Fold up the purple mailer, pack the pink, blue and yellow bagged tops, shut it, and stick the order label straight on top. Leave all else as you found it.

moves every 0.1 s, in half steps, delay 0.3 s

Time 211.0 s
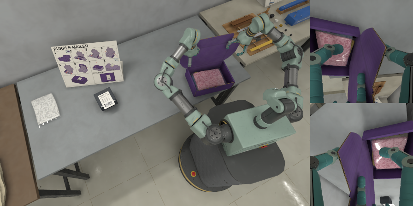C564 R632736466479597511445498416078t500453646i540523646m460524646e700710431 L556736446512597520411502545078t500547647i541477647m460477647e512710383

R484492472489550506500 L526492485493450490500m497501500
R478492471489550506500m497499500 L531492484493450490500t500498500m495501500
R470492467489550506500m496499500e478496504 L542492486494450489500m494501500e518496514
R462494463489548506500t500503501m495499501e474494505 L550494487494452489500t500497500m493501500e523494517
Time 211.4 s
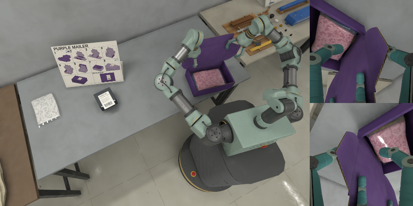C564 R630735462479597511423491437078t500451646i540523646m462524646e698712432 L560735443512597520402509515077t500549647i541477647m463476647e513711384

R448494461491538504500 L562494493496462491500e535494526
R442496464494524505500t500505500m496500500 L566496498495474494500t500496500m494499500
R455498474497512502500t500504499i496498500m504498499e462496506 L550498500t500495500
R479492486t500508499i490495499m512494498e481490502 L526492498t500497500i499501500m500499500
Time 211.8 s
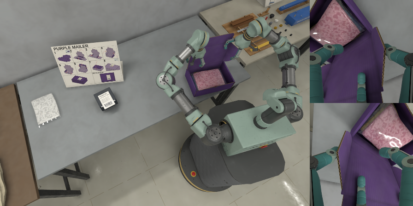C564 R623734456480597511408485463080t500450647i540523646m459523647e694711432 L568734442512597520402515486079t500549647i541477647m460478647e517710387

R501460492t500512498i484491497m518491497e498462494 L504460492t500495499i494504499m508502499
R510424490503496500500t500502500i504502501m497503501 L498424484504502499500t500492499i489506498m513505498
R506392488512484499500t500499500i509505501 L506414475521514501500t500498500i502499500m500499500
R496384485524466495500 L522432466540530503500
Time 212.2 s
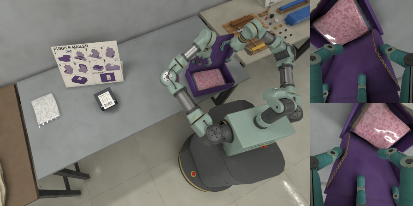C564 R618733453480597511407484468064t500454647i532519645m468518645e690709433 L574733442512597519403516481078t500549647i539478647m459478647e521709389

R482384486537446492500t500499500 L538466464559548505500t500501500i507496501
R472390489548432491500 L545490463571556504500t500501500
R466392488554424489500 L551506464578560504500
R464396495554424489500 L553510467581562504500
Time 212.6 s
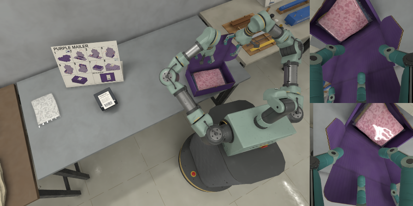C564 R618713451479596519414491450077t500453647i540523646m460523647e689692428 L577720437515592537401516500076t500546647i540477647m460477647e518704386

R454406522547434489500 L556516478581562504500
R441424558537450492500 L558524491579562505500
R432448592522470496500 L560536507578560506500
R431468608 L561544521578560506500
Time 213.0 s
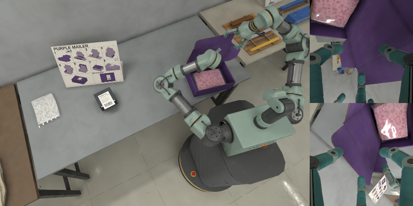C564 R611694452472588538445518418078t500453647i541523646m459523647e686679423 L587721433533565568409502542078t500547647i541477647m459477647e511721383

R452486582 L563548530579560505500
R477494540 L561546531576560505500e530674450
L546532521557542502500e528622461
hold
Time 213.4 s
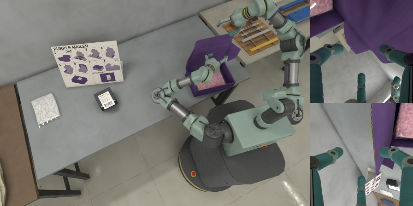C564 R599687469468585542457526414078t500453647i541523646m459523647e671676421 L599728436559532574431472567078t500547647i541477647m459477647e510750377

hold
R503498498
hold
hold
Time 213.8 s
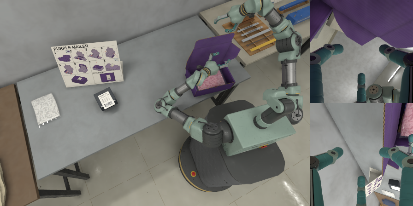C564 R598687470468585542457527414078t500453647i541523646m459523647e670676421 L605731439572515568444454569078t500547647i541477647m459477647e514765373

hold
L503496498
R505496496 L506496498
hold
hold
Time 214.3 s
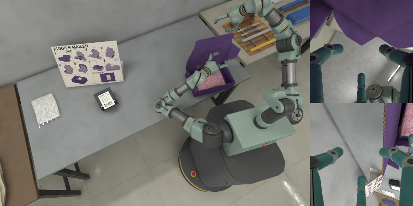C564 R598687470468585542457527414078t500453647i541523646m459523647e670676421 L605732439572515568444454569078t500547647i541477647m459477647e514765373

hold
R500498497
hold
R500500497e497506510 L500498497e500500493
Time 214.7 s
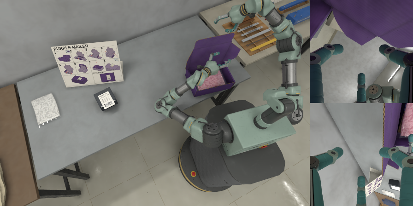C564 R598687470468585542457527414078t500453647i541523646m459523647e670676421 L605732439572515568444454569078t500547647i541477647m459477647e514765373

Re504502515 Le500498487
Re509498518 Le501494482
Re510492517 Le501492479
Re512492519 L503500498e502488476
Re512490519 Le502486476
Re510490517 Le502486476
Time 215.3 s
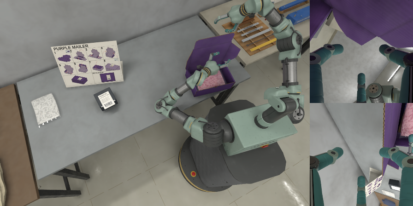C564 R598687470468585542456527414078t500453647i541523646m459523647e672675423 L605731439572515568444454569078t500547647i541477647m459477647e514764371

Re509490516 Le503486478
R503498498e507492512 L500498497e503486480
R503496498e506494511 L500496497e501488484
Re500496507 Le502490489
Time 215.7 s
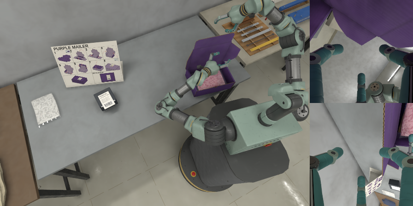C564 R598687470468585542457527414078t500453647i541523646m459523647e675673426 L605732439572515568444454569078t500547647i541477647m459477647e515761366

hold
R500496497
hold
hold
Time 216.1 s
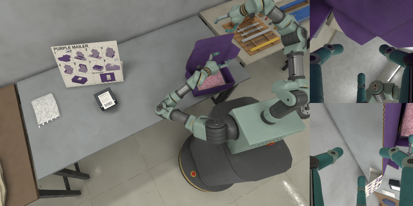C564 R598687470468585542456527414078t500453647i541523646m459523647e676671428 L605732439572515568444454569078t500547647i541477647m459477647e515759364

hold
R491506534 L510496513
R482518569 L516496528499502498500
R481540577495502496500 L521498541
R488554554491504494500 L518500544
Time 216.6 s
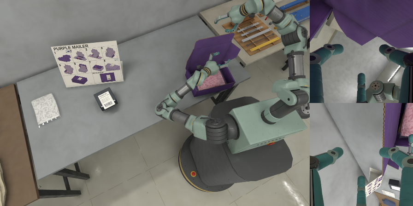C564 R598687470468585542457527414078t500453647i541523646m459523647e675671428 L605732439572515568444454569078t500547647i541477647m459477647e515760364

R495564519487506490500 L520498543
R501564492486506488500 L519498538
R511542464488504491500 L514500525506500501500
R516514442492502496500 L507504512512498503500
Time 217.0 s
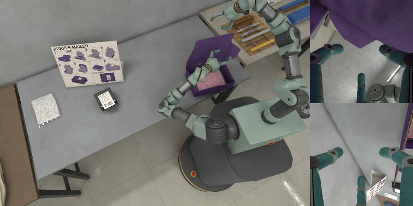C564 R595695482471587539456524413078t500453647i541523646m459523647e667675429 L608732447573515567445455570078t500547647i541477647m459477647e519759370

R522500430495506496500 L503504498514498505500
R524502429496512498500 L506504491511500504500
R524510432498516497500 L503502488510500503500
R522514433496518498500 L504504489508500501500t500503500
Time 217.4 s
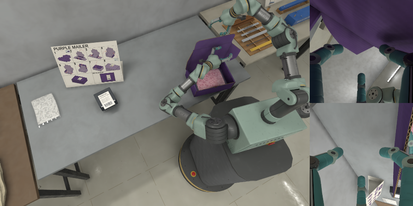C564 R597702476476591534455520413078t500453647i540523646m459523647e671676430 L610732451573512568445452568078t500546647i541477647m459477647e522760371

R522524436495518496500i503504501 L503510488511500502500t500505500
R523532437493520498500i504506501 L505516484514500505500t500507501
R524540439490522497500i505508501 L505522481516500505500t500507501
R522544440490524497500i506508500e509528508 L504524479516500505500t500508501e498522474
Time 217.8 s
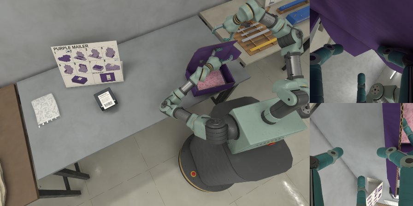C564 R601704464481592535447520417075t500453647i537519646m459523647e676676430 L611733449572509568446446565075t500543646i541477647m459477647e522763368

R518552444492522496500i506508500 L504528479519500505500e497522470
R517560450493520498500i507508500 L504530479522500506500t500507501
R515564454493518498500i507508500 L504534479522500506500t500507501e508534461
R514564459494516499500i507509500 L505532481522500506500e514536462
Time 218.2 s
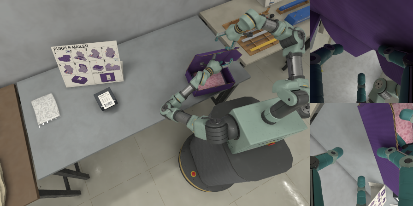C564 R605711454487594533437517424076t500453647i538521647m459523647e679680431 L612737445572504569448438558077t500545646i541477647m459477647e522767363

R508546471496510498500i509510500 L503522488515500504500t500505500e511526474
R504524485497506500500
Ri509508501 Lt500502500
Ri508505501 Lt500501500
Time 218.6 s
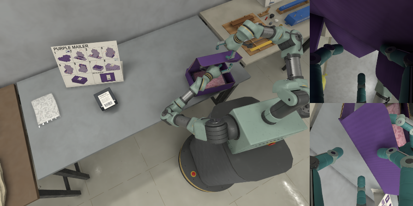C564 R608721446491595531430516431076t500453647i538522646m459523647e680686433 L613743442572497569450428549080t500549647i541477647m459477647e524773356

L500498497t500500499
Ri505502501 Lt500499499
Ri504501501 Lt500499500
R500496500i503500501 L497498490t500498500
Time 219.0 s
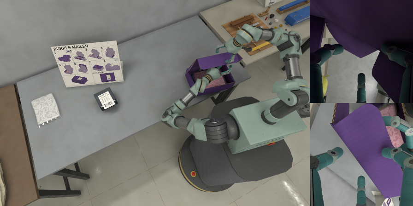C564 R609723445492595530428515432081t500453647i543528646m459523647e680687433 L613743441572496569450427548081t500551647i541477647m459477647e524774356

R499474506i502499501 L480496450t500498500e487516457
R498446514i501498500 L455492408497500500500t500498500
R491424532i500497500 L424488390489500496500
R494418545i499496500 L399484401478500494500
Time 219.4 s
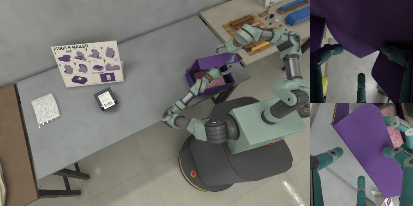C564 R609723445492595529428515432082t500453647i545528647m459523647e680686433 L612744441572496569450428548079t500549646i541477647m459477647e524775354

R528434557499498506500i499496500 L377484430464498489500e381420409
R570454560498496511500i498497500 L368484455455498487500e371384420
R610476555498494517500 L367484470452498486500e378364422
R625488546497492520500i498499500 L373482475454500485500e399362423
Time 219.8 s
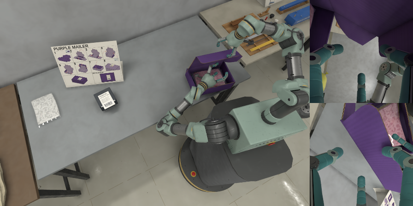C564 R608710451492595529428515432081t500453647i544525647m459523647e679677430 L598742423572500570448433554078t500547646i541477647m459477647e509770335

R633496540496492521500i498500500 L372482477454498485500e429388423
R633498537496492521500 L366482476451498485500e452410426
R627510539493488530500 L368480488442498484500e469430459
R620528539488482544500 L374474510430498478500e479442506
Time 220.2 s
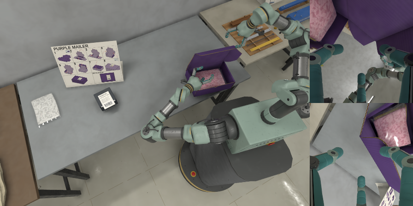C564 R626706461481595527430506429079t500453647i542523647m459523647e701682428 L574740417572515568443457570078t500547646i541477647m459477647e490747321

R593554533485474559500 L397470543422498474500e494472572
R555572523483472570500 L427470573417498473500e507488622
R519586515481470577500 L456474594415498474500e521486660
R498592511480470580500 L471478607416498476500
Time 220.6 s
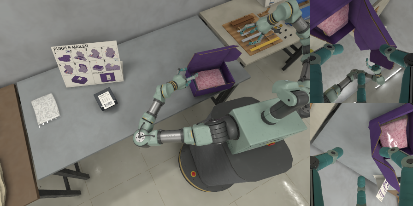C564 R647709468459589519437488423078t500453647i541523647m459523647e722697422 L550738417573531561438492578078t500547646i541477647m459477647e485736318

R480592510483474570500 L491482607430498480500
R455584507491482547500 L519492601457498490500
R444562502495490524500 L535500576480498497500
R459532499 L527502542
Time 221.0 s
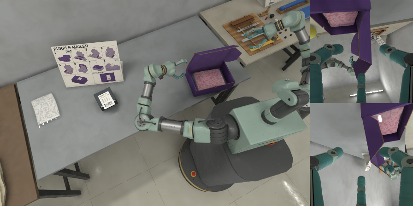C564 R650724471421561498467455417078t500453647i541523647m459523647e729722417 L541734434579545541441542569078t500547646i541477647m459477647e490732347

R482510496 L510500513
hold
hold
hold
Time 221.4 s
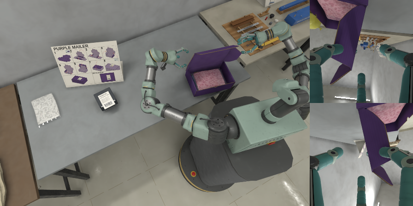C564 R642734472413548491480448417078t500453647i541523647m459523647e725730418 L546734446580548535442553562078t500547646i541477647m459477647e495730359

hold
hold
R499496498 L499498498
hold
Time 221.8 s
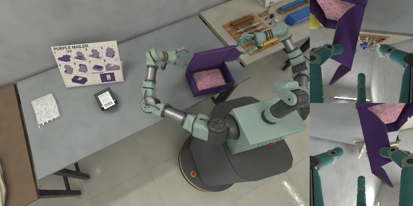C564 R642734471413548491480448417078t500453647i541523647m459523647e725730418 L546734446580548535441552562078t500547646i541477647m459477647e495730359

hold
hold
R480500500482500496500 L520500510484500495500
R462502499468500491500 L540502517468500491500
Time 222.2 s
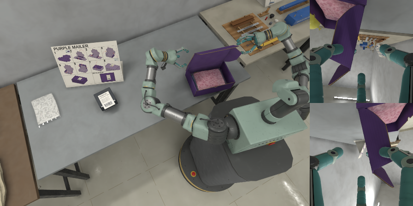C564 R642734472413548491480448417078t500453647i541523647m459523647e724730418 L545734446580548535441552562078t500547646i541477647m459477647e495730359

R448502487471500492500 L556502515471500492500
R449502476 L558502504
R456500468 L555498496
R460498467 L550496493
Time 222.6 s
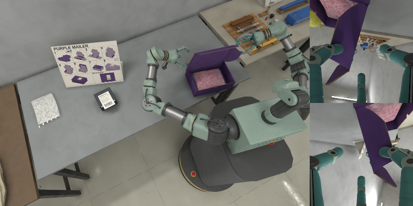C564 R637735472414549485478439424078t500453647i541523647m459523647e719728422 L550735448582549530443561555078t500547646i541477647m459477647e498728365

R474500469505500504500i500502500 L539500485506500501500i499498500
R487506467514500505500 L527508477515500504500i499496500
R504520449532500509500i500503500e540550460 L522520453532500509500i498495500
R512532430550500513500i500503500 L522530433550498513500i499496501
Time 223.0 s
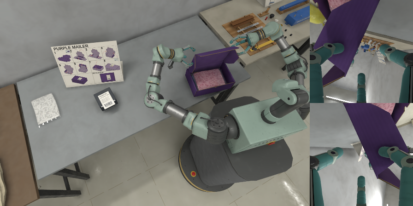C564 R630735467415550484477437426078t500453647i541521647m459523647e718731422 L559735448582550528444563553078t500547646i542479646m459477647e500731366

R520542420563502517500 L522542420562498516500i500497501
R521546421567502519500i501503500 L521546421568500516500
R517554427570500520500 L520554427570500517500
R515560434570498520500m501500499 L517560437570500517500
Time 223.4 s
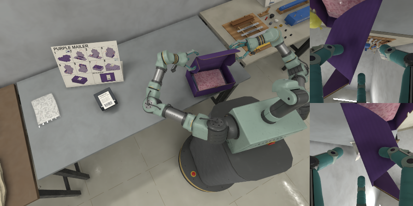C564 R630740458412547494481453414078t500453647i540523646m459523647e728740412 L563739441579547538440547565078t500547646i540476646m459477647e495739353

R512564443569500518500 L516564445569500518500m501500500
R512562453563500517500m502500499 L513562455563500517500i501500500
R507544470541500511500m502500500 L510542470543500510500i501501500m502500500
Rm502500500 L504520485
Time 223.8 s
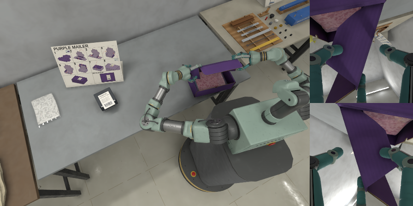C564 R633749446407535512484492402079t500453647i541525646m458524647e740751393 L566749428575535557437509577079t500547646i540475647m458477647e493750332

R500504497504500502500i501500501 L500502497506500501500
Rm502500500
R500500500i500500501 Li499501500m502499500
hold
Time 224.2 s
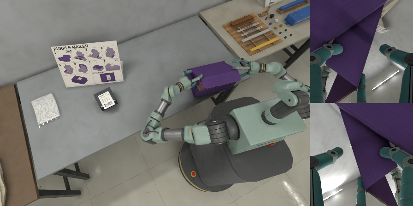C564 R635756441405525519484514402079t500453647i541524646m459524646e742756385 L567756423573525564438486577079t500547646i541476647m459477647e495755324

Ri499500500m502500500
R499498498 Le505512504
R499496498e498512507 Li498501500e502516506
Rm503500501e499516508 Le499520508
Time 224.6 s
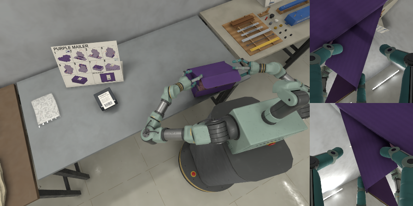C564 R635756441405525519484514402080t500453647i542524647m459524646e742757385 L567756424573525564438486577080t500547646i542476647m459476647e495755324

Ri499499500e500520513 L502496499e494520512
Re501522514 Lm502500500e494524515
Ri498499500e502526516 Li498501500e492528516
Re502528519 L502496499e492528516
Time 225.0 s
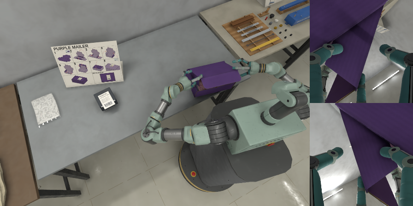C564 R635756442405525519484514402080t500453647i542524647m459524647e742759386 L567756424573525564438486577079t500547646i542476647m459476647e494758325

Re500528517 Li497500500e492528516
Ri497499499m502500499e500526517 L502498499e495526516
R499498498e498524514 Le495524514
Re498520511 Le497520512
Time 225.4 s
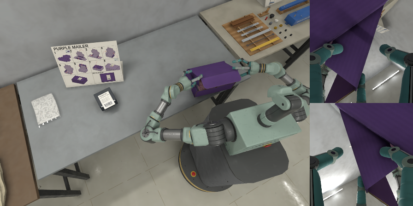C564 R635756442405525519484514402079t500453647i542524647m459524647e743763389 L567756424573525564438486577079t500547646i542477647m459476647e493762327

Ri498500500
R500498497
hold
Li497500500
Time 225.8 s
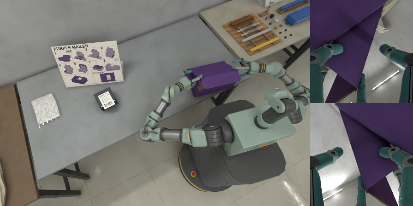C564 R635756442405525519484514402078t500453647i541523646m459523646e743766391 L567756424573525564438486577079t500547646i541476647m459476647e492766329

Ri498501501
hold
hold
hold
R526486501i499501500m502501500 L498498497i497500500
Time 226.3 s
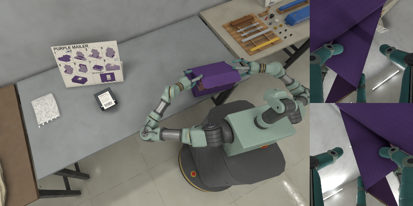C564 R635756442405525519484514402078t500453647i540523646m459523646e743766390 L567756424573525564438486577079t500547646i541477647m459476647e492766329

R548472501498502497500 L494498495
R550460497484506479500e532440509 L492498496
R532456486468512461500i501500500m499500500e514420542
R517456482458516451500
